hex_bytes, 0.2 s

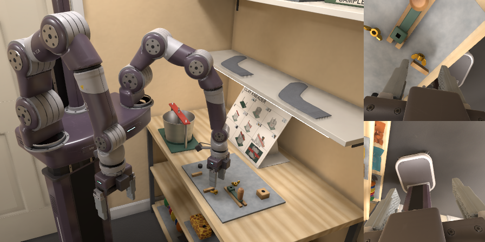R -181 623 688, 0 100 0, -63 0 -78, 94. L 152 791 1021, 0 100 -1, -62 0 -79, 54. Base. Camera 882, 0 45 89, 100 -1 0

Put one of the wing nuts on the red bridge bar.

80080080080080080000077B7B17F37FC810A7D6D6800800800
